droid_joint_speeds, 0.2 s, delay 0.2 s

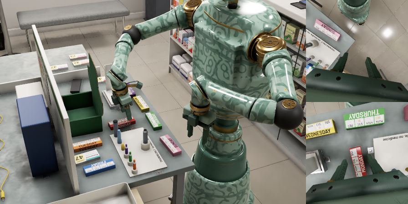R joints 72 30 -87 86 112 -103 91, 454 -153 57, -17 0 -99, 6 100 -1, 60. L joints 75 61 -81 129 114 -110 123, 351 243 161, -1 0 -100, -34 94 0, 54. Torso joints 399. Base. Camera 1023 1107 1023, -41 -73 -55, -87 49 1

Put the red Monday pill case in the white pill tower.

[-0.11, -0.06, 0.00, -0.15, -0.13, 0.12, -0.13, 0.45, 0.00, 0.00, 0.00, 0.00, 0.00, 0.00, 0.00, 0.51, 0.000, 0.000, 0.000, 0.00]
